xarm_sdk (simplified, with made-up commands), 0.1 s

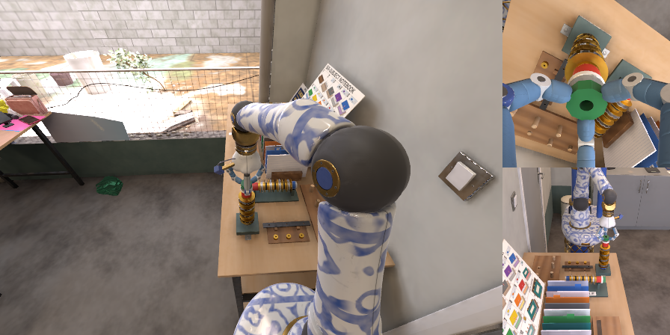R 473 138 240, 0 1 -100, 100 1 0, 31, tips 0 -23 132, 21 12 132, -21 12 132. Base. Camera 23 147 735, 74 -4 -68, -5 -100 0
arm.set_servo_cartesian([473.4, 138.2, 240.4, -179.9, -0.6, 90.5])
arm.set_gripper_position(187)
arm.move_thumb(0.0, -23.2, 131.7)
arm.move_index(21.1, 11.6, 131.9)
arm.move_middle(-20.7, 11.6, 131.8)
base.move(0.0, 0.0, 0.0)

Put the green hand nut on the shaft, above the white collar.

arm.set_servo_cartesian([473.7, 138.4, 240.2, -179.4, -0.5, 64.0])
arm.set_gripper_position(99)
arm.move_thumb(0.0, -13.4, 126.7)
arm.move_index(4.8, 3.9, 121.9)
arm.move_middle(-5.0, 3.3, 122.7)
